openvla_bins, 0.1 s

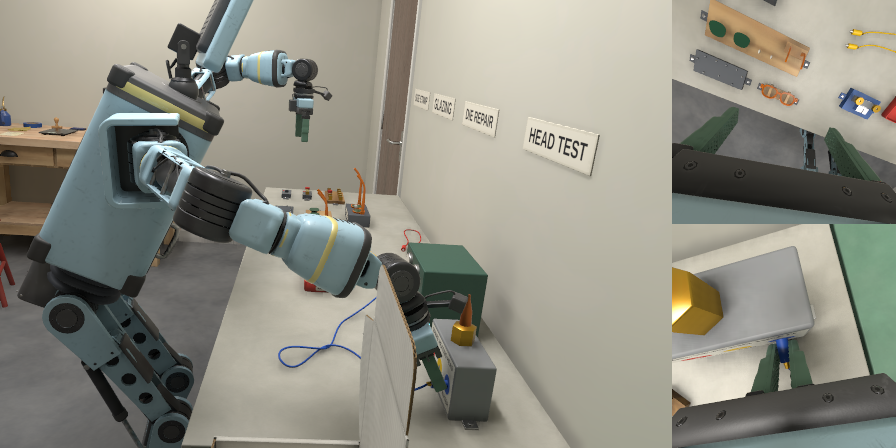R 175 270 951, 39 88 27, 4 28 -96, 13. L -113 -290 1805, -7 96 28, 23 29 -93, 110. Base. Camera 1367, 8 -96 -28

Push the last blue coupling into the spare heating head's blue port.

128 128 128 128 128 128 1 128 128 128 128 128 128 255 128 128 128
